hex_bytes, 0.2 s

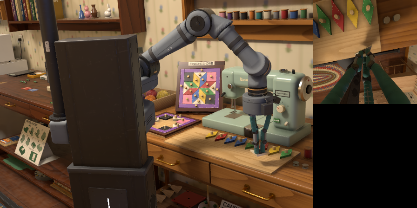R 314 546 1230, 1 100 0, 96 -1 -27, 10. Base. Camera 1376, -2 28 96, 100 8 0

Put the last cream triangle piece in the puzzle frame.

8DA6E37DB80480662AFE1800800800
